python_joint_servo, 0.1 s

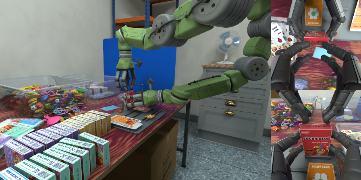R joints -32 -26 29 71 76 32 4, 545 -46 56, 98 7 -20, 7 -100 0, 59, tips 18 -37 147, 18 38 147, -18 38 147, -18 -37 147. L joints -26 27 37 36 44 -125 -19, 572 -46 114, -1 0 -100, -2 100 0, 25, tips 18 20 146, 18 -21 146, -18 -20 146, -18 20 146. Torso joints 657. Base. Camera 98 622 269, 52 -83 -20, -85 -53 1
right.servo_j([-0.554, -0.446, 0.502, 1.237, 1.330, 0.551, 0.078])
right.gripper.move(0.059)
right.move_thumb(0.018, -0.037, 0.147)
right.move_index(0.018, 0.038, 0.147)
right.move_middle(-0.018, 0.038, 0.147)
right.move_ring(-0.018, -0.037, 0.147)
left.servo_j([-0.460, 0.467, 0.638, 0.635, 0.764, -2.174, -0.331])
left.gripper.move(0.025)
left.move_thumb(0.018, 0.020, 0.146)
left.move_index(0.018, -0.021, 0.146)
left.move_middle(-0.018, -0.020, 0.146)
left.move_ring(-0.018, 0.020, 0.146)
torso.move(0.657)
base.move(0.000, 0.000, 0.000)

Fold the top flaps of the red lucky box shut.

right.gripper.move(0.061)
right.move_thumb(0.018, -0.039, 0.147)
right.move_index(0.018, 0.039, 0.147)
right.move_middle(-0.018, 0.039, 0.147)
right.move_ring(-0.018, -0.039, 0.147)
left.move_index(0.018, -0.021, 0.147)
left.move_ring(-0.018, 0.021, 0.146)
